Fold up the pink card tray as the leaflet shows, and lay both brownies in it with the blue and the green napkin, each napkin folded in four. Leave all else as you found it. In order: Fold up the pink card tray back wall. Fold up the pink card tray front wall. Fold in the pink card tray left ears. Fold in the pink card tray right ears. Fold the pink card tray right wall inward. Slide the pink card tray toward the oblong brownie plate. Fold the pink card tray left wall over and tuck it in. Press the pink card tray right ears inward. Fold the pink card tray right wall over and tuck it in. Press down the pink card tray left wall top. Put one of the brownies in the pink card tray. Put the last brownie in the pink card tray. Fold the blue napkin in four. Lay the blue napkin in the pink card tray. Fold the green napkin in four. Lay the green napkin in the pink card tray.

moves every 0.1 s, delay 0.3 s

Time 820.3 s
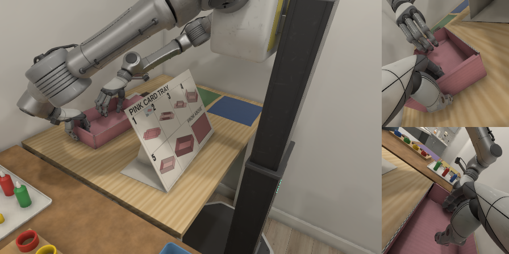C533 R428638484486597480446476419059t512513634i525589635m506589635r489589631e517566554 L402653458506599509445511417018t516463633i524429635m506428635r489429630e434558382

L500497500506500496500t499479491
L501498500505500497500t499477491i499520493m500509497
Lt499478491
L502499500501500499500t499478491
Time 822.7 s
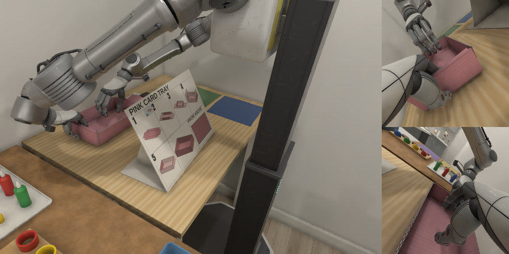C533 R428638484486597480446476419059t512513634i525589635m506589635r489589631e517566554 L402653458513597519447523419004t518456631i523436634m506436634r489435630e436562385

L503500502493500505500t494480492m500506498r500502500e494492501
L502500502493500505500t494478491
L502500501493500505500t494477490m500506498r500503499
L503500501493500504500t494476489
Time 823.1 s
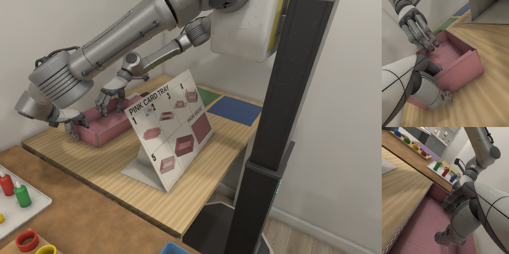C533 R428638484486597480446476419059t512513634i525589635m506589635r489589631e517566554 L402653458507599510446512417004t517457632i526438635m507437634r489436630e435560383

L502499501496500503500t494476489
Lt494475489
Lt494475489
Lt494475489
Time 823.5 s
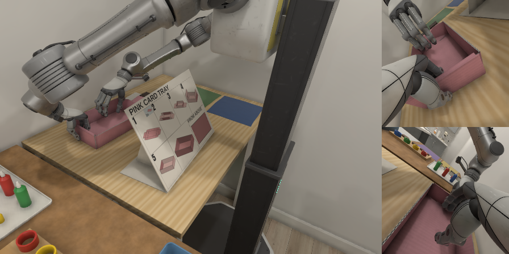C533 R428638484486597480446476419059t512513634i525589635m506589635r489589631e517566554 L402654458501600500445501416004t517458633i526439634m507437634r489437630e433557383

R502498499t500502500i500498500m500498500r500498500 Lt494475489
R504495491502500500500t500503500m500499500r500497500 Lt494476489
R505492483504500500500t501511499i500494499m500497499r500495500e488489500 Lt493476489
R506490478505500501500t500502500i500498500m500497500r500498500 Lt493475489
R507490477505500501500t500502500i500498500m500498500r500496500 Lt493476489r500503499
R507489477505499500500t500511499i500493500m500496500 Lt493476489
